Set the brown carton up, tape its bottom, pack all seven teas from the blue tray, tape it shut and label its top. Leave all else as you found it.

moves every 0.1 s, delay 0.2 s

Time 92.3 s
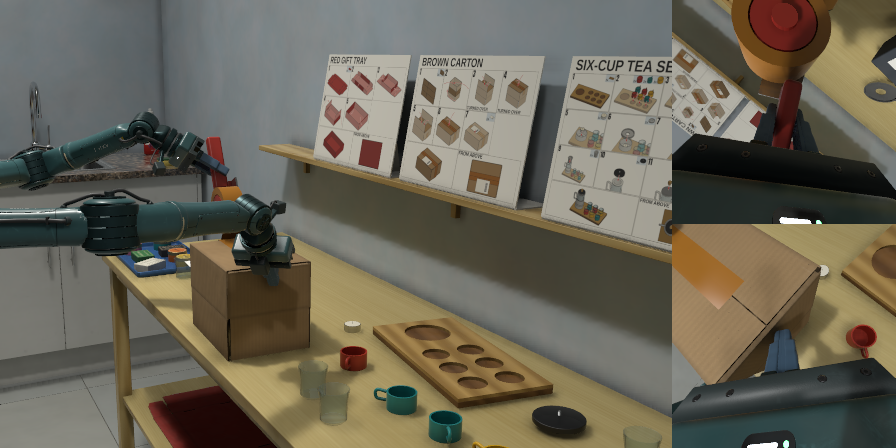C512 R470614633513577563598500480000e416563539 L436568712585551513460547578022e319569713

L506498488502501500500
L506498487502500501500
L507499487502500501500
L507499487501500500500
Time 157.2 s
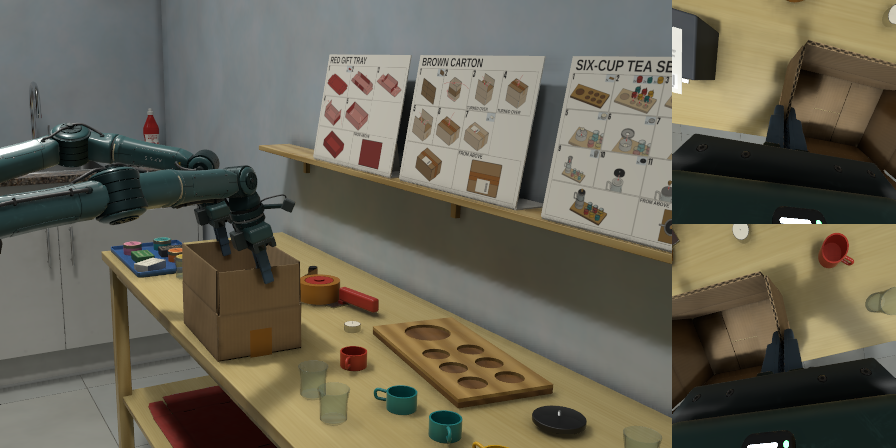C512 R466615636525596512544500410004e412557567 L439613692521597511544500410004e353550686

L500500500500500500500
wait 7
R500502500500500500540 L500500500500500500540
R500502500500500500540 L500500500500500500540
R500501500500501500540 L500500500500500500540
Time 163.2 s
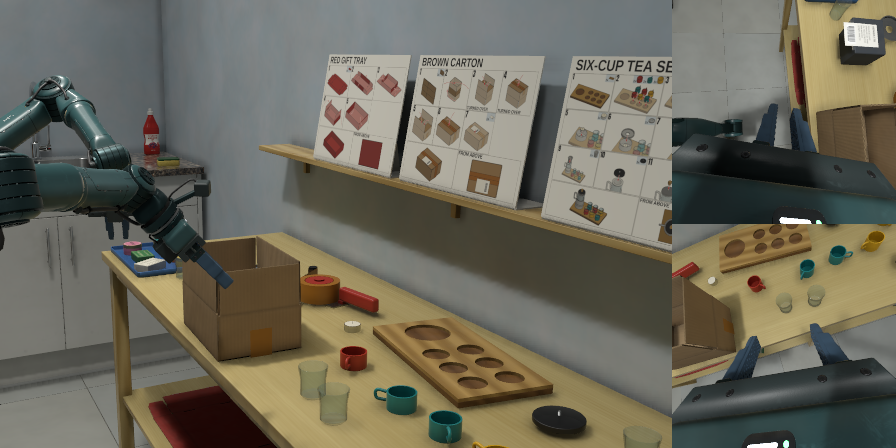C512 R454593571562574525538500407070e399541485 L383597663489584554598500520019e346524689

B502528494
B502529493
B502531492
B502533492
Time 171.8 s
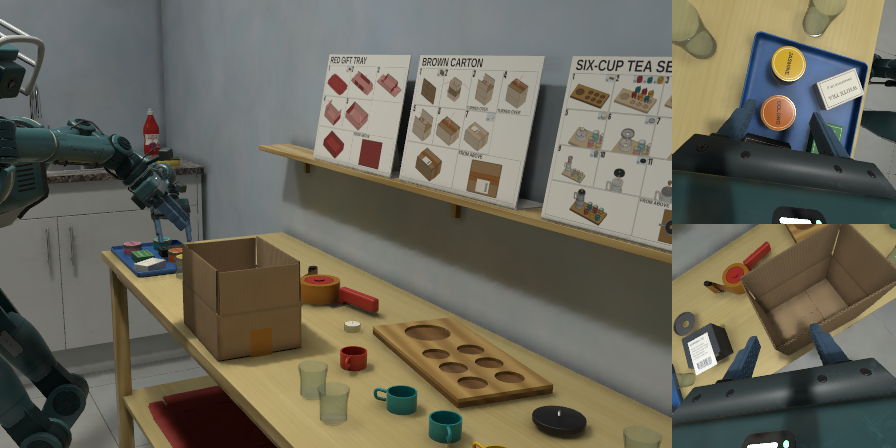C512 R418593677566574510514500401070e344541606 L383639818524587456413499451076e301562856

L500521500
L500513500
hold
L500500500
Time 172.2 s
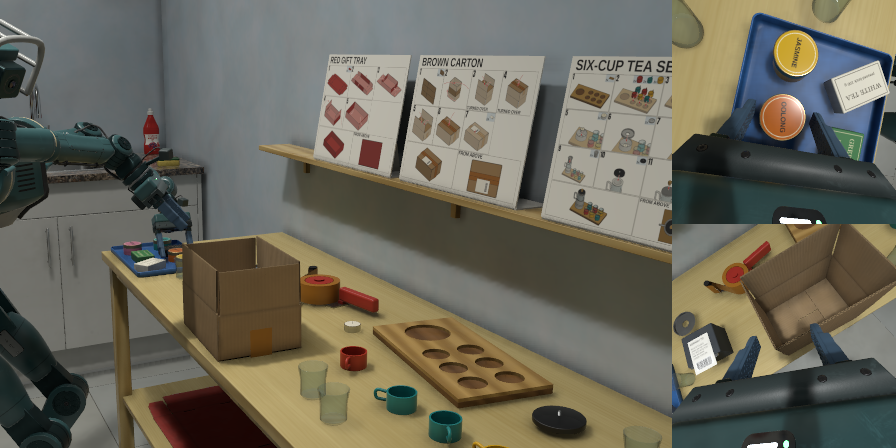C512 R418593677566575510514500401070e344541606 L384648817524586456413499451076e306564855

L500500500501500500497
hold
L500499500500500500497
hold
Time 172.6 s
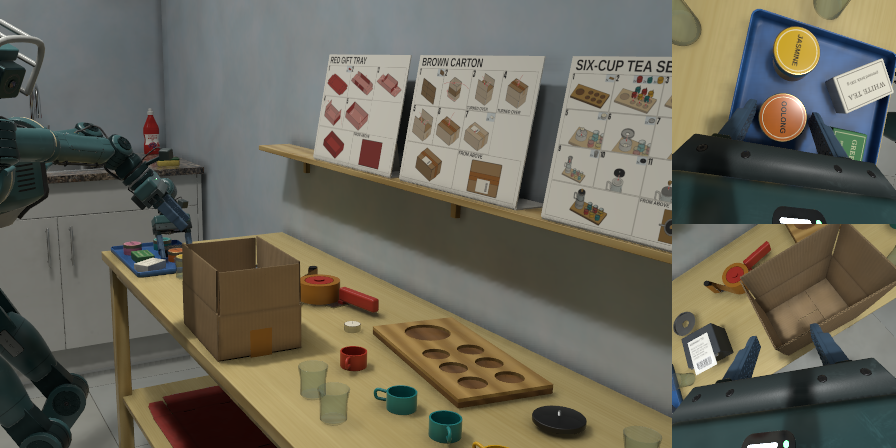C512 R417593677566574510514500401070e344541606 L384649817524587457413500451073e306565855

L500500500500500500497
hold
L500500500500500500497
hold
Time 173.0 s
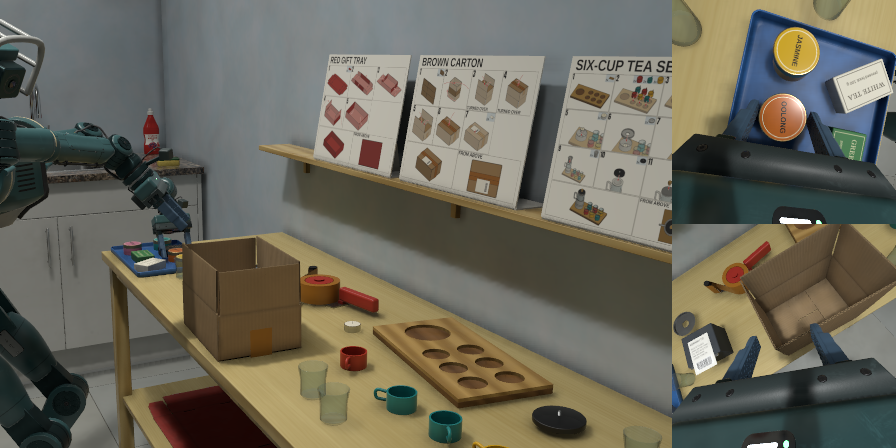C512 R417593677566574510514500401070e344541606 L384648817524587456413500451068e306564855

L500500500500500500497
hold
L500500500500500500497
hold
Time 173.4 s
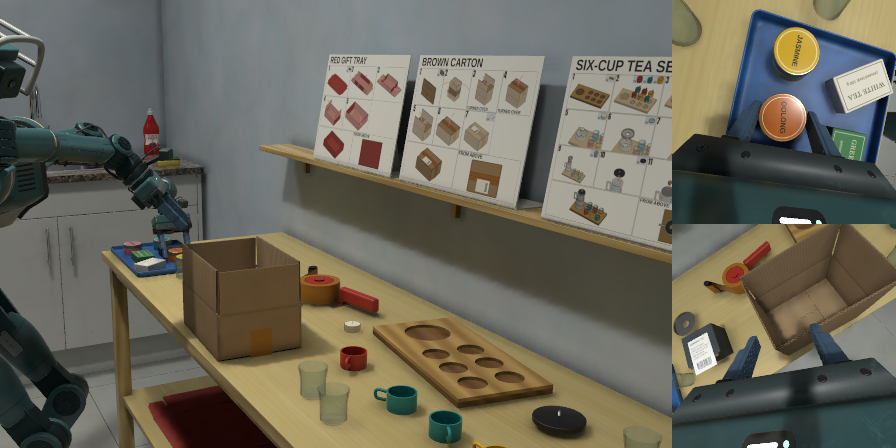C512 R417593677566574510514500401070e344541606 L384649817524587456413500451062e306564855

L500500500500500500497
hold
L500500500500500500497
hold
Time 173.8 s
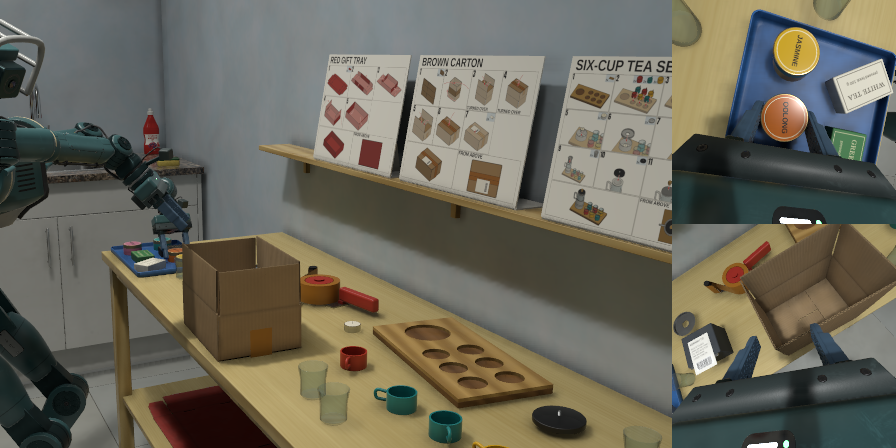C512 R417593677566574510514500401070e344541606 L384648817524587456413500451056e306564855

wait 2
L500485500
L501471499e487496504
L502464495
L503462489
L508459475
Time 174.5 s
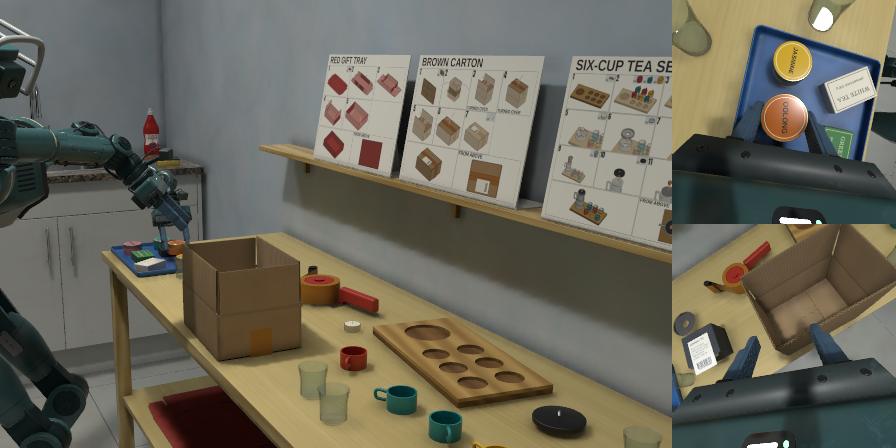C512 R417593677566574510514500401070e344541606 L384638816524587456413500451056e302563855

L512455463500501500500
L513454456501501500500
L513454454501501500500
L514455454e528476487
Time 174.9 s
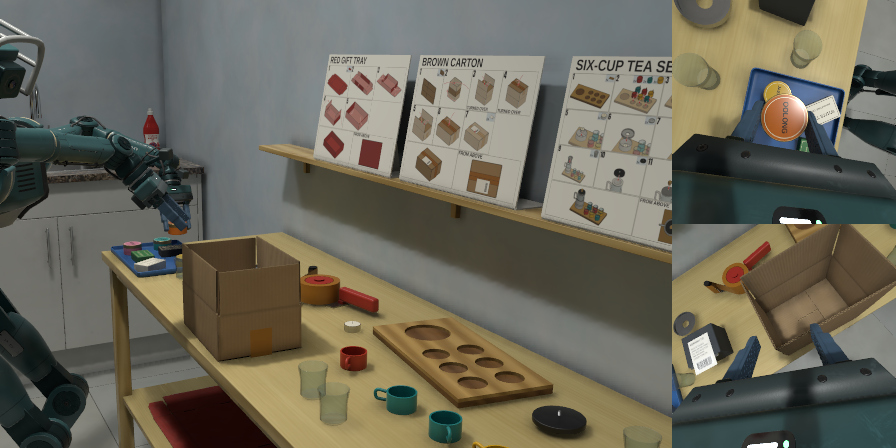C512 R417593677566574510514500401070e344541606 L387622805524587456412500452056e304559855

L515457454500501500500
L516462452
L517468449500501500500
L520477446501501500500
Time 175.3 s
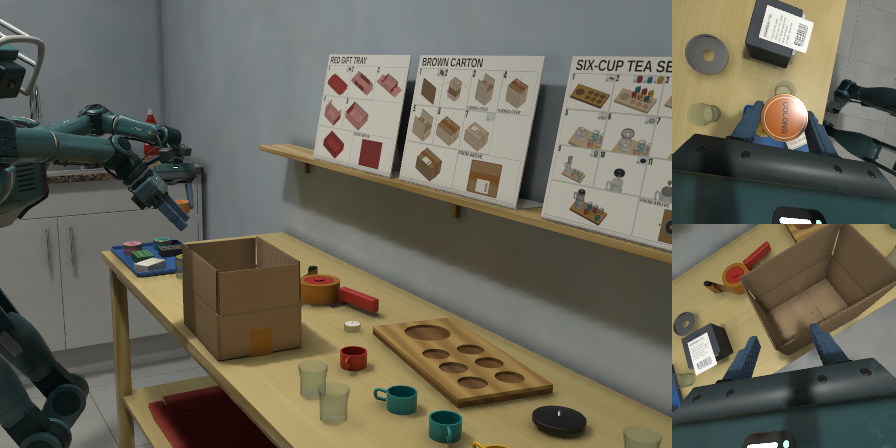C512 R417593677566574510514500401070e344541606 L394601782523587457412500453056e319548848

L522485443e540480464
L524491441500501500500e540483459
L525494440500501500500
L525496440500501500500
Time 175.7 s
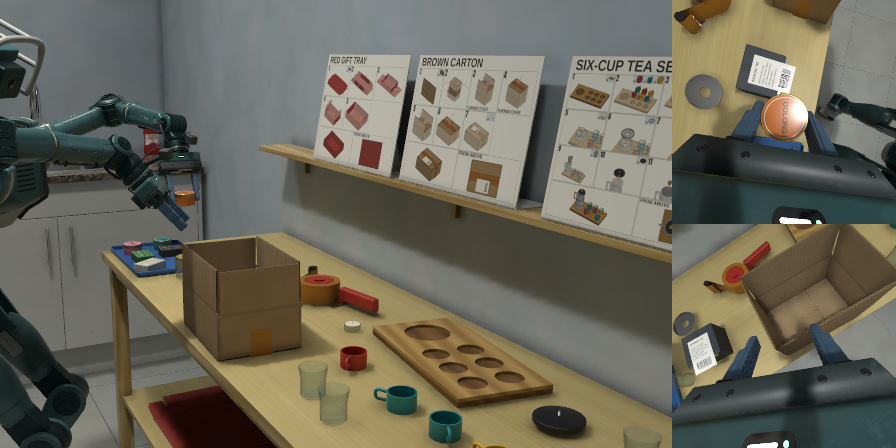C512 R417593677566575510514500401070e344541606 L402594760522588457411500454056e333541837

L526497440501501499500
L526496439501501499500
L524496443
L515498465
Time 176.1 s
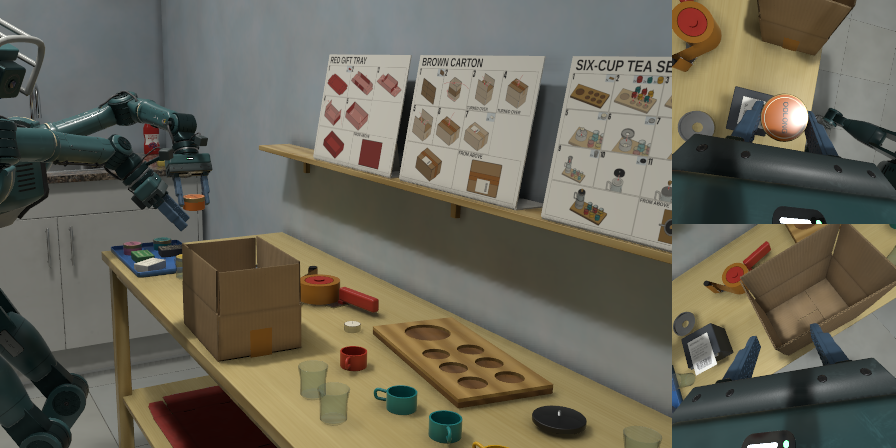C512 R418593677566575510514500401070e344540606 L413592734520588458410500456056e349538816

L505499489
hold
hold
L501500500500501500500
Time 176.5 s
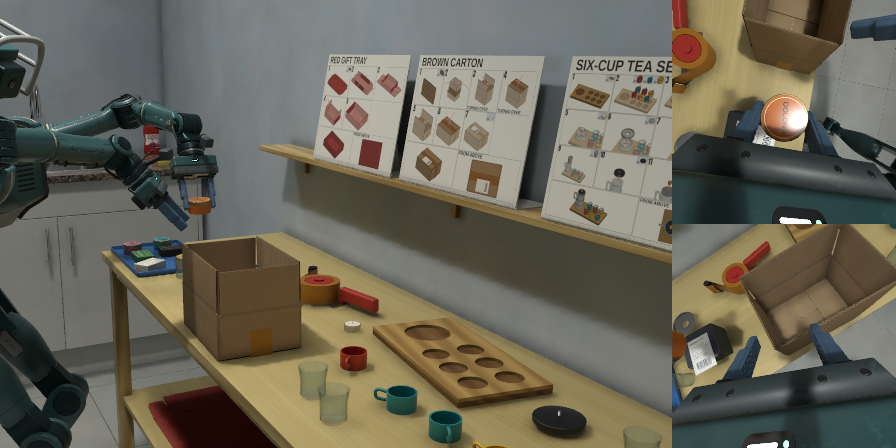C512 R417593677566574510514500401070e344540606 L417591721520588458410500456056e356539800

hold
B500499500
B501496500
B503492500
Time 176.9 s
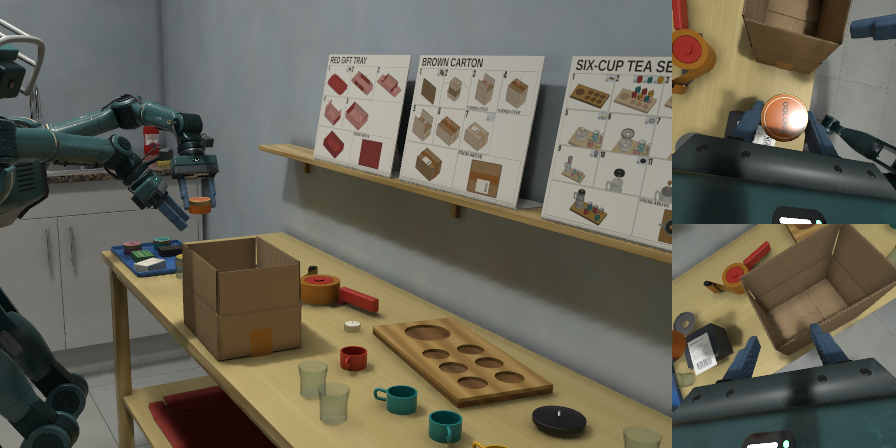C512 R418593677566574510514500401070e344541606 L418591721520588458410500457056e356539800

B505488501
B507484501
B508480501
B509476501
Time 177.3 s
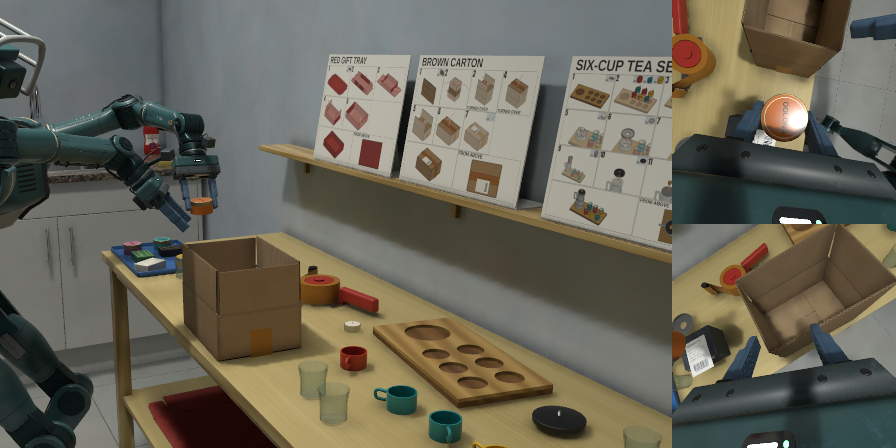C512 R420593673566574510515500401070e346541603 L420591718520588458410500457056e357539798

B510473501
B511470501
B512468501
B513466501
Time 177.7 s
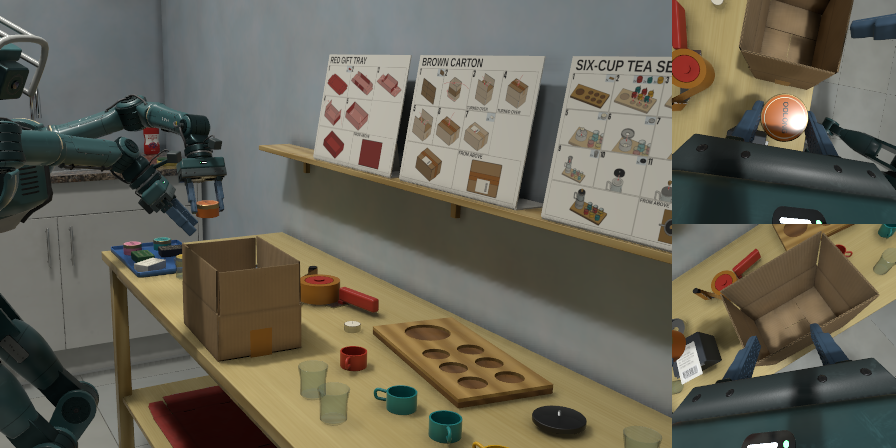C512 R425593664566574510515500401070e351540594 L425591708520588458410500457056e362539788

B514464501
B515462502
B515462502
B515462501
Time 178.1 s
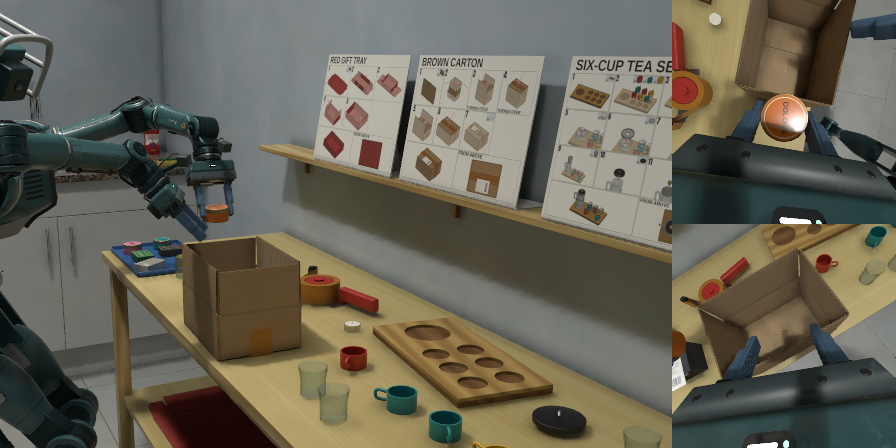C512 R433593650566574510515500401070e359540581 L433591695520588458410500456056e370539775

B514462501
B514462501
B514464502
B514466502
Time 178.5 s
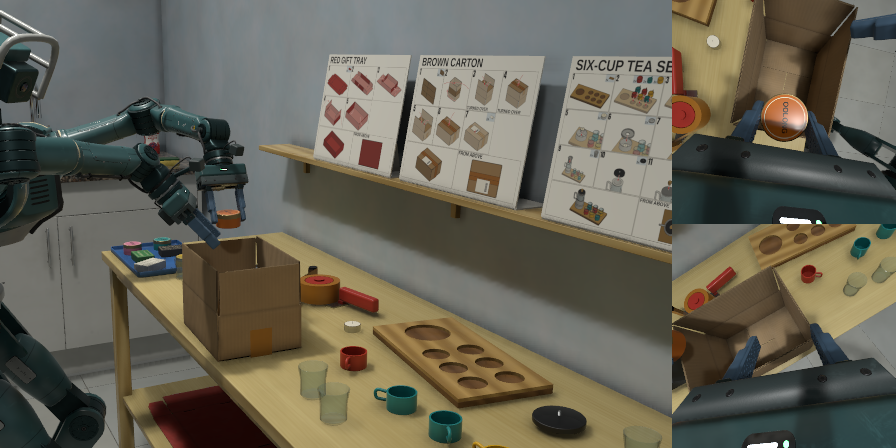C512 R442593635566575511516500401070e369540566 L442591680521588458410500456056e378539760

B513467501
B511469501
B510472501
B509476501
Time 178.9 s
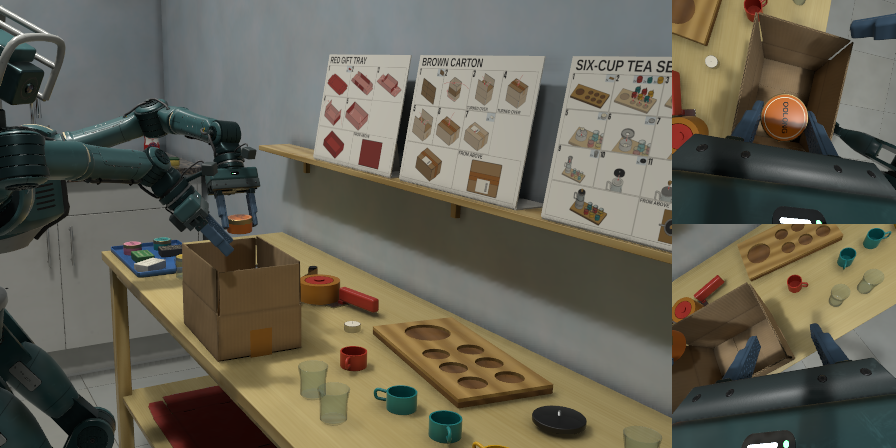C512 R451593622566575511516500401070e377541552 L450591667521588458410500456056e386539746

B508480501
B507483501
B505487500
B503491500
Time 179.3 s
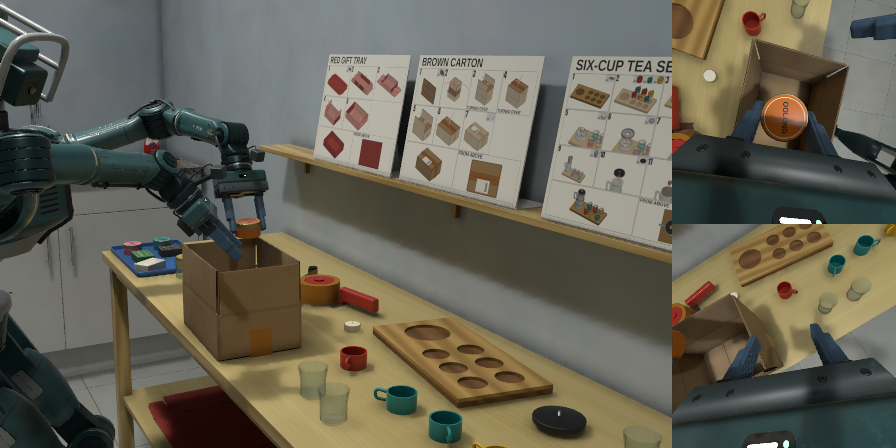C512 R456593613566575511516500401070e383541542 L455591658521588458411500455056e391539736

B502495500
hold
hold
hold
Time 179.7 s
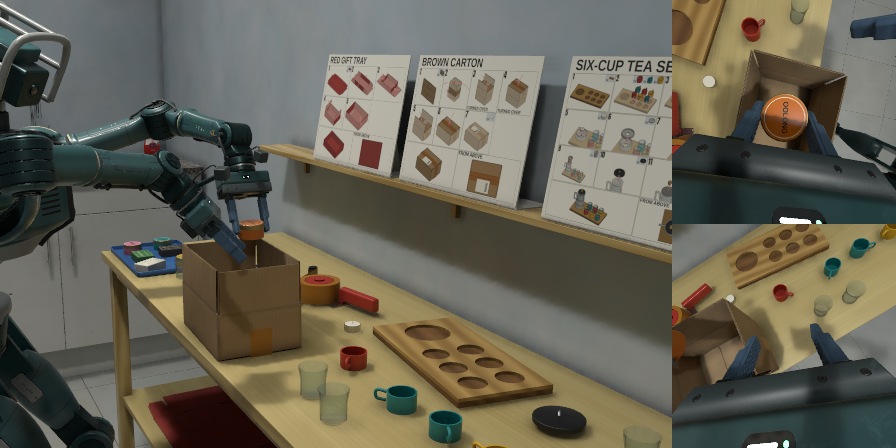C512 R458593610566574511516500401070e386541538 L457591655521588458411500455056e394539732

hold
hold
L503509482499501499500
L505518466498502499500
L505527463498502499500
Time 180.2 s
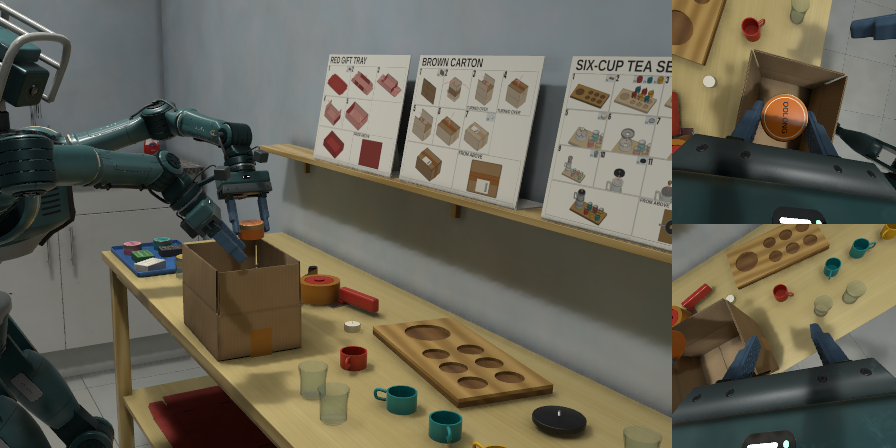C512 R458593610566574511516500401070e386541538 L457591655521588458411500455056e394539732

L504533472498501499500
L502541485
L501547495
L500551500
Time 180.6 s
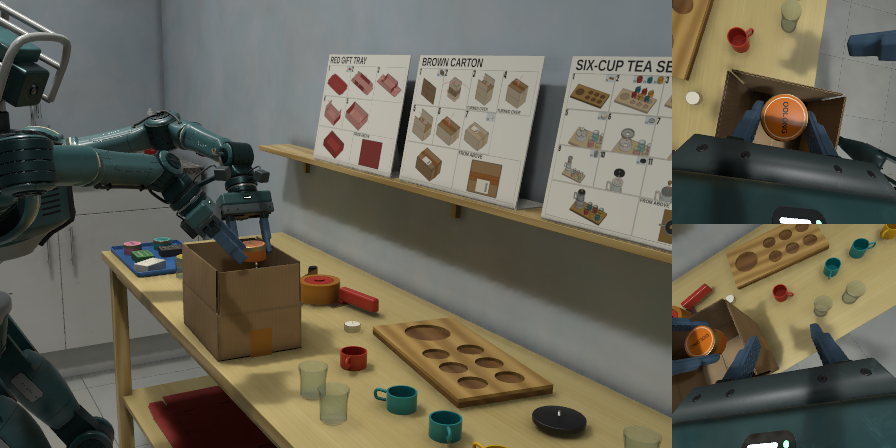C512 R458593610566574511516500401070e386540538 L459602641521587455410500457056e398546722

L499552500
L499552500
L499550500
L500545501
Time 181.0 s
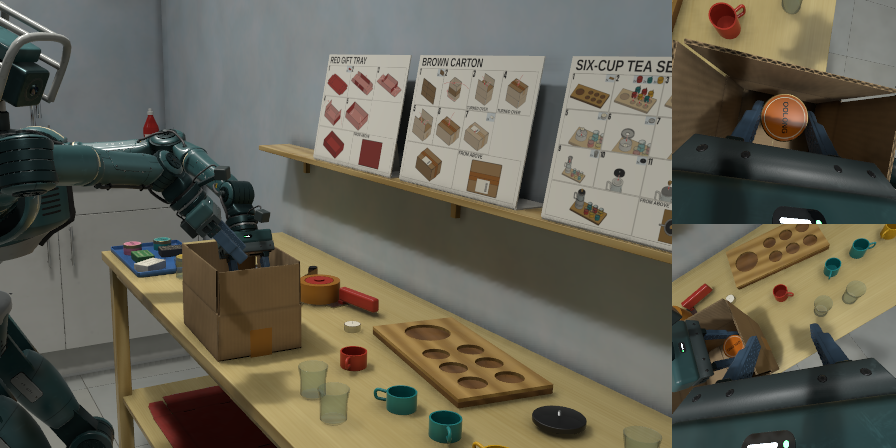C512 R458593610566574511516500401070e386540538 L459623640521587455410500457056e400558720

L499537500e500520493
L500527500500501499500e500513493
L500519500e500511495
L500510500
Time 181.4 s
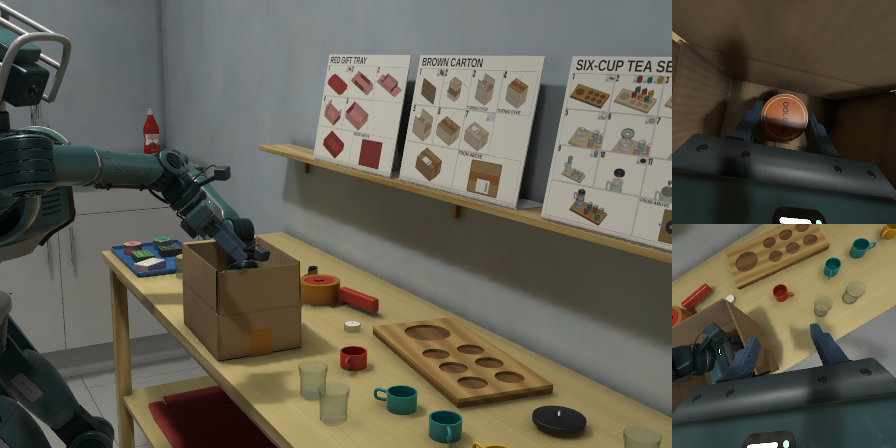C512 R458593610566575511516500401070e386541538 L459643640521587455410499457056e401569718

hold
hold
L499502500500500500515
hold
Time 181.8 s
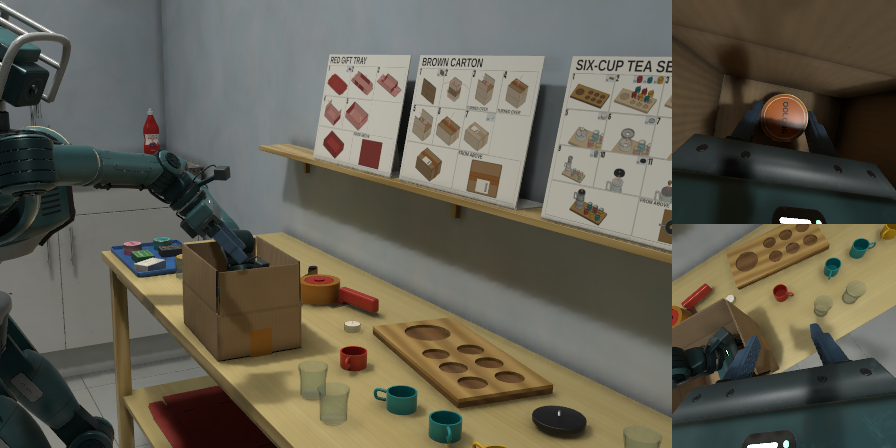C512 R458593610566574511516500401070e386541538 L459648640522586454409500458056e401572716

hold
hold
hold
hold
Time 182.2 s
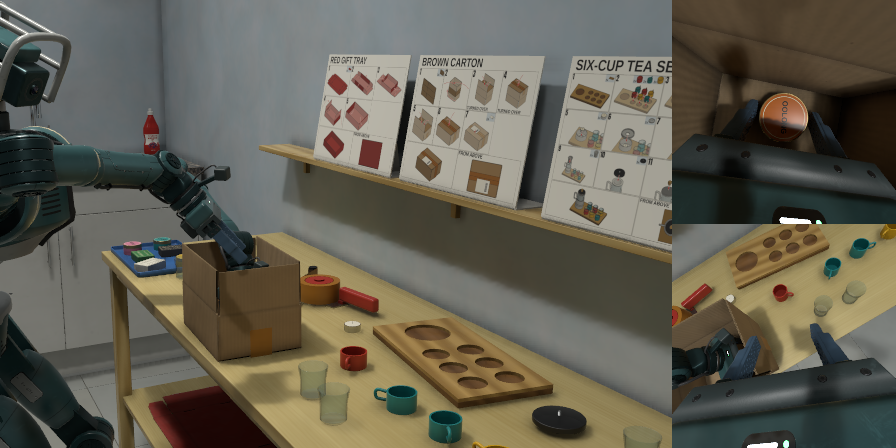C512 R458593610566574511516500401070e386541538 L459648640522586454409500458071e401572717

L501479500
L501458500
L501448501
L500450500
L500451500500499501500
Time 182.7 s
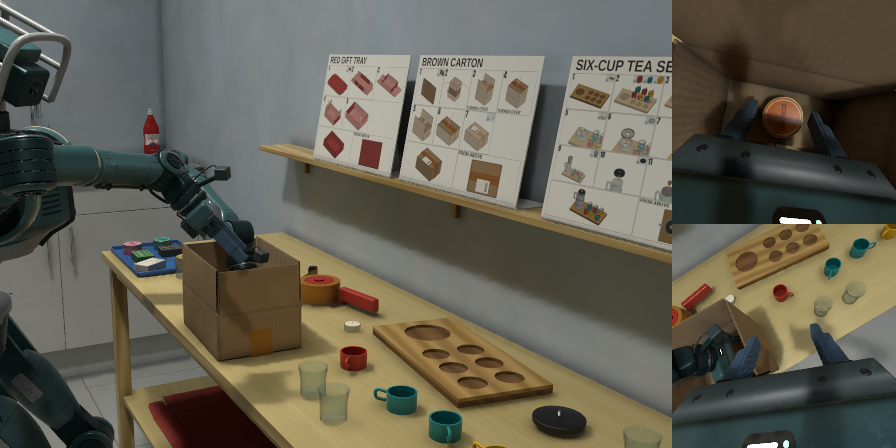C512 R458593610566574511516500401070e386541538 L459639640522586454409501458071e401567718

L500450500
L500450499
L500452501
L497460510
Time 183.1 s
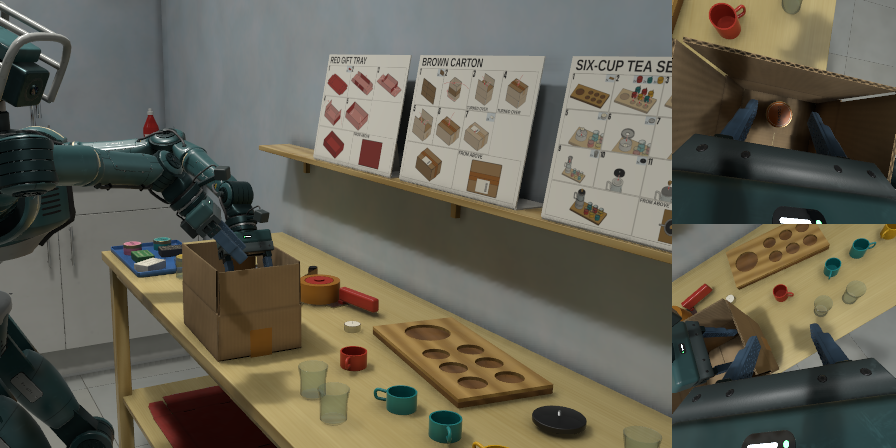C512 R458593610566574511516500401070e386541538 L459618640522586455410500457071e400554721

L492469522500499500500
L485482538500498500500e486481538
L479493551500497500503e480484550
L476499558500497501500e475490555
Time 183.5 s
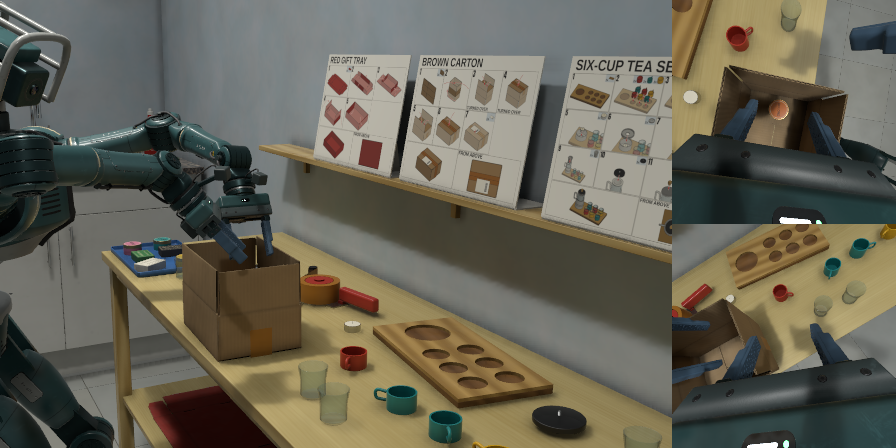C512 R458593610566574511516500401070e386541538 L457600644522587455410500457071e397545726

L475500558500497501500
L475500558500497500500
L475501558500497500500
L476501559500497501500
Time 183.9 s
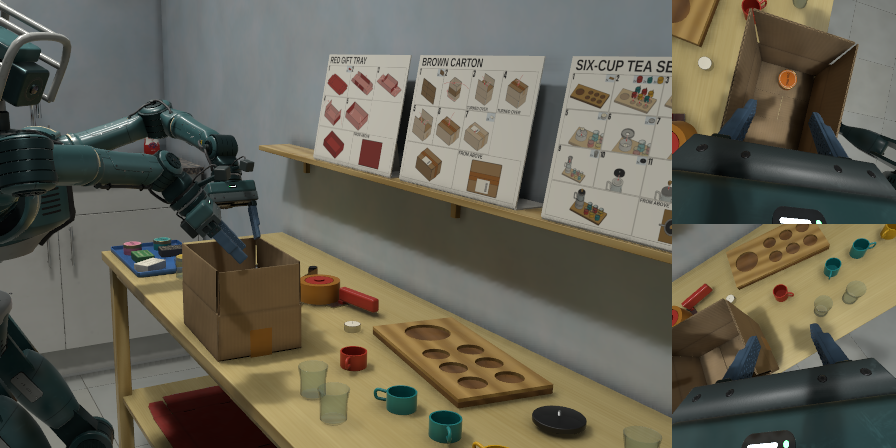C512 R458593610566574511516500401070e386540538 L448598668524586456412500452074e386540749

L476501559500497501500e458506541
L476500559500497501500e454507538
L475500558500497501500
L476500559501497501500
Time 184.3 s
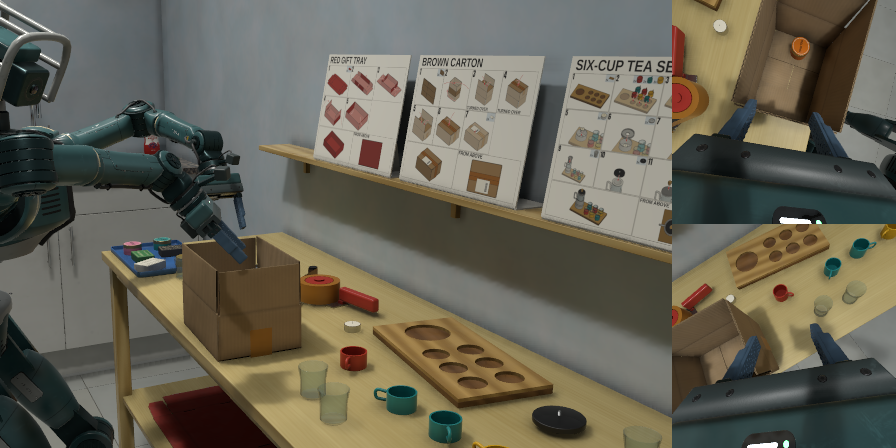C512 R458593610566575511516500401070e386541538 L436598696527586457415500448074e364542773

L476501559501497501503
L476502559500497500500
L476505558500497500500
L476510557500498501500
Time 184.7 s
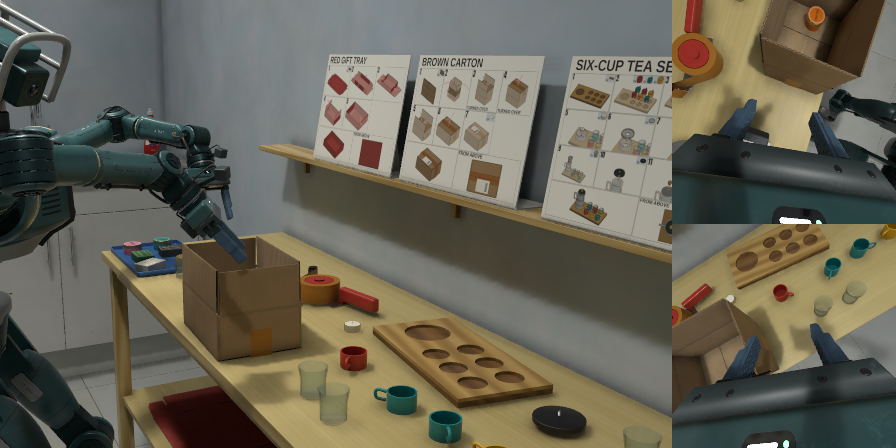C512 R458593610566574511516500401070e386541538 L427597718528586458417500444077e348548782

L477515556501498501500
L478520555501497501500
L478524554500497501500
L478526552500497501500
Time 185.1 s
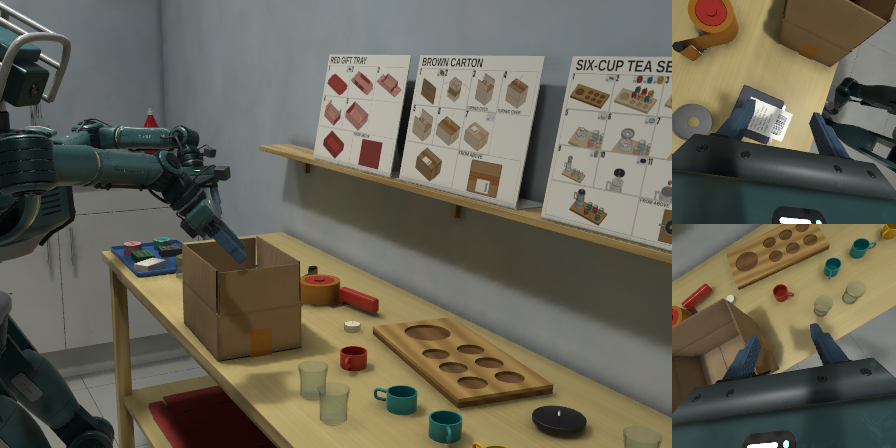C512 R458593610566574511516500401070e386541538 L417601743530586459419500441077e328558788

L478527552500497500500
L478528552500497500500
L478528552500497500500e481510496
L478527552501497500500e487510496
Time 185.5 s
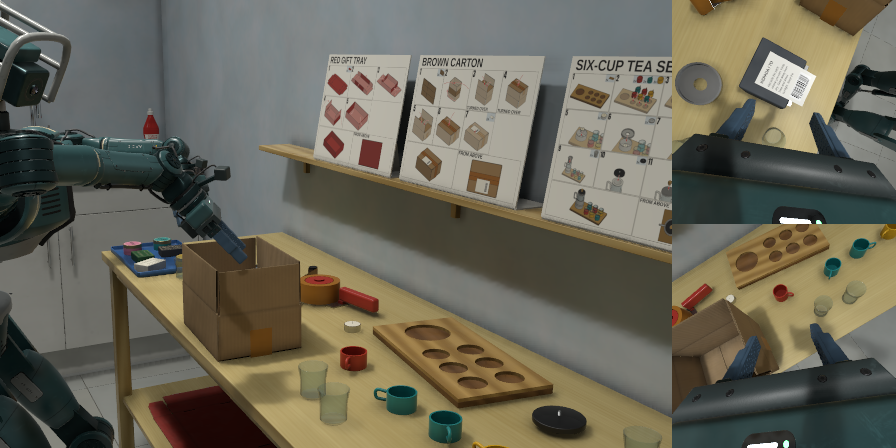C512 R458593610566574511516500401070e386541538 L407612766532586461422500437077e314565788

L478526552500497500500
L478526552500497500500
L479526549
L488515530501499500500
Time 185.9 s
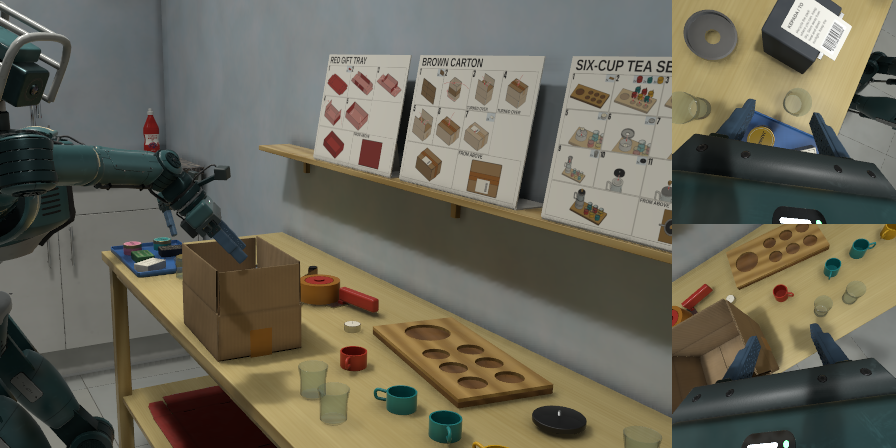C512 R458593610566574511516500401070e386540538 L398624789534586462425500434077e308569786

L496505510
L500500500
hold
L501502500
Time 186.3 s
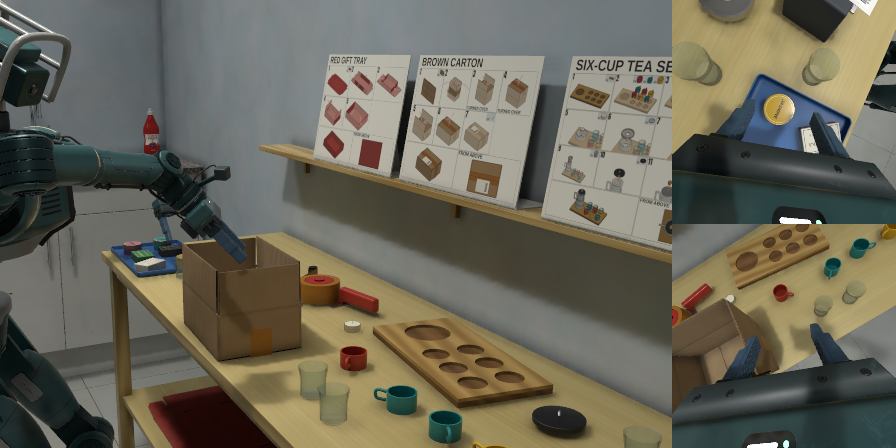C512 R458593610566574511516500401070e386540538 L392631802534586463426500432077e309568787

L504514497
L507527495
L506530495
L503526498
